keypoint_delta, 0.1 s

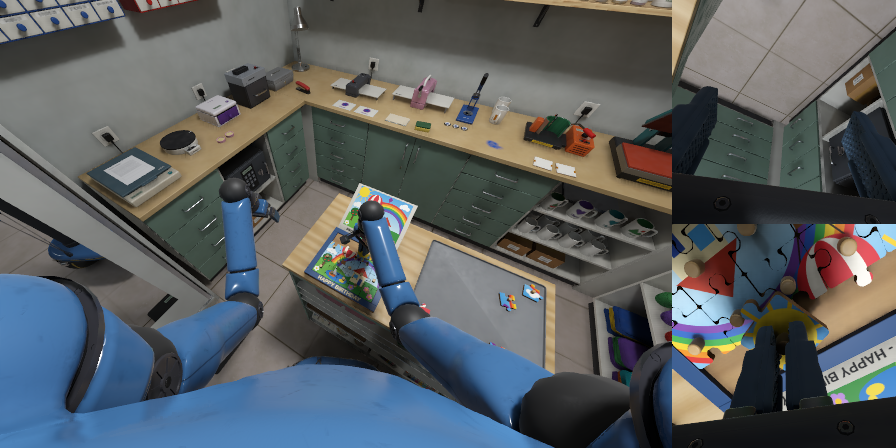R 108 748 426, 1 100 -1, -59 1 81, 10. L -269 654 514, 4 94 34, -99 0 12, 94. Base. Camera 822, 0 81 59, 100 0 0

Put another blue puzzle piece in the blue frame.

R454500543489500507507499494 L500500500500500500500500500
